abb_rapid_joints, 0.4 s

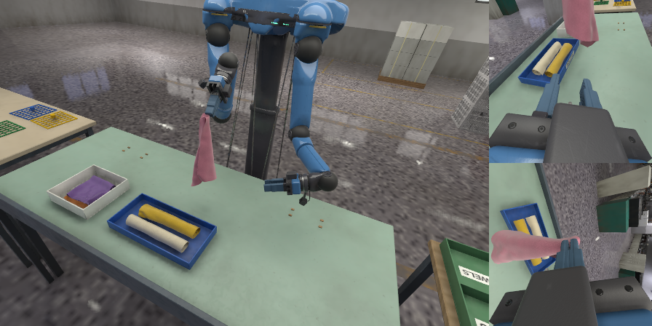R joints -36 21 136 -24 -104 -71, 520 -4 478, 81 11 -57, 58 -6 81, 2. L joints 33 10 82 75 -106 -109, 497 237 224, 29 -92 -26, -94 -21 -28, 35. Torso joints 790. Base. Camera 1193 393 824, -76 -28 -58, -40 91 8
T_ROB_R: MoveAbsJ [-36.2,20.8,136.3,-23.7,-104.3,-71.3], vmax, fine, tool0;
T_ROB_R: g_MoveTo 1.9;
T_ROB_L: MoveAbsJ [33.0,10.5,82.0,75.2,-105.9,-108.6], vmax, fine, tool0;
T_ROB_L: g_MoveTo 34.5;
Set_torso [789.8];
Set_base [0.0,0.0,0.0];

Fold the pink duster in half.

T_ROB_R: MoveAbsJ [-36.8,21.0,135.7,-24.3,-104.1,-71.1], vmax, fine, tool0;
T_ROB_R: g_MoveTo 0.3;
T_ROB_L: MoveAbsJ [33.4,10.8,81.3,75.2,-106.1,-108.9], vmax, fine, tool0;
Set_base [-3.9,-20.7,-1.5];
